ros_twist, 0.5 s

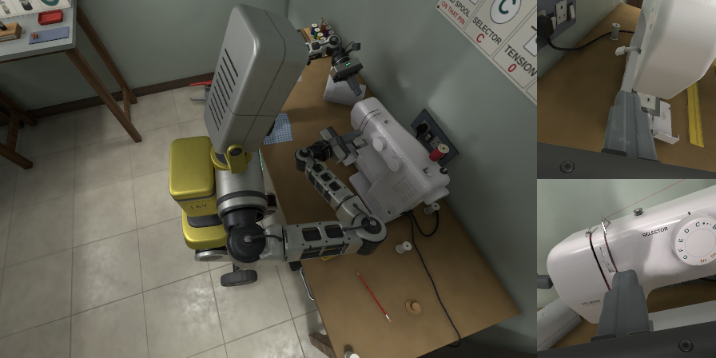R 451 112 230, 94 35 1, 35 -93 -9, 0. L 528 317 204, 32 -88 -34, -94 -34 0, 0. Base. Camera 73 -360 923, 8 45 -89, 99 -15 1

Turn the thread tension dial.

right_twist: {linear: {x: 0.047, y: 0.047, z: -0.004}, angular: {x: -0.14, y: -0.06, z: 0.03}}
right_gripper: {position: 0.000}
left_twist: {linear: {x: 0.000, y: 0.000, z: 0.000}, angular: {x: 0.00, y: 0.00, z: 0.00}}
left_gripper: {position: 0.000}
cmd_vel: {linear: {x: 0.000, y: 0.000}, angular: {z: 0.000}}
